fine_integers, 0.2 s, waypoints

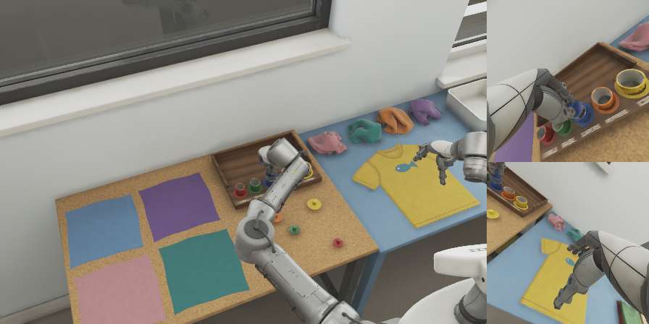R 549 -331 207, 0 0 -100, 100 0 0, 104, tips 9 -10 133, 25 112 135, 7 113 135, -11 113 131. L 839 120 102, 0 0 -100, -100 1 0, 0, tips 17 -40 134, 26 -63 136, 6 -49 133, -11 -47 60. Base. Camera -161 619 1338, 64 -25 -73, -38 -93 -2
54865,-33065,20690,-22198,-22191,6,10370,876,-996,13308,2489,11225,13492,652,11269,13534,-1138,11308,13134,83905,12029,10214,-22133,22279,11,0,1685,-4015,13395,2613,-6287,13605,646,-4852,13268,-1075,-4718,5992,0,0,0

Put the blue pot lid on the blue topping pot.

54864,-33039,20690,-22206,-22200,6,10370,877,-993,13308,2491,11221,13493,655,11266,13535,-1140,11305,13136,83864,12085,10109,-22218,22214,23,0,1686,-5518,12891,2314,-4942,13106,594,-4629,13164,-1072,-4625,6127,28,7,-10
